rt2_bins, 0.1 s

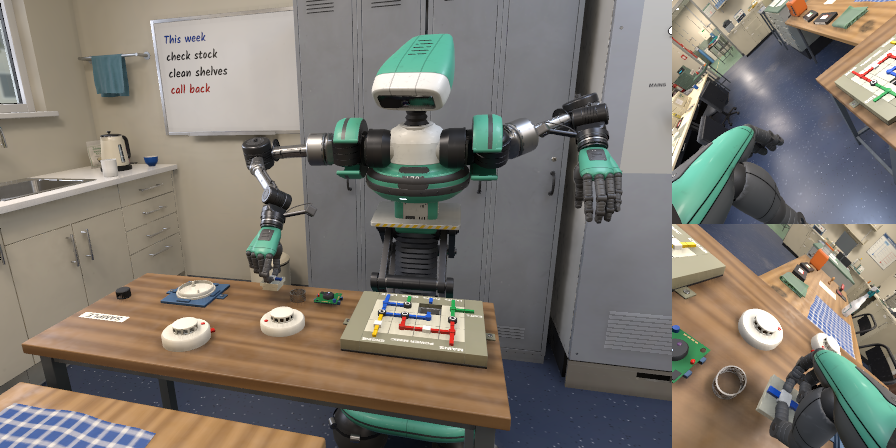R 472 -323 846, 3 1 -100, 100 2 3, 4, tips 18 33 106, 18 60 108, 7 44 64, -10 41 57, -21 40 52. L 374 401 1035, 0 1 -100, -100 1 0, 96, tips 15 12 123, 21 -106 124, 4 -106 125, -13 -107 122, -28 -104 102. Base. Camera 1414 119 1287, -93 -26 -28, -26 96 -3

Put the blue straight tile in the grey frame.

0 130 140 133 128 128 140 255 128 128 128 128 128 128 128 129 127 128 128 128 128 129 127 128 128 128 128 128 128 0 128 128 128 128 128 128 128 128 128 128 128 128 128 128 128 128 128 128
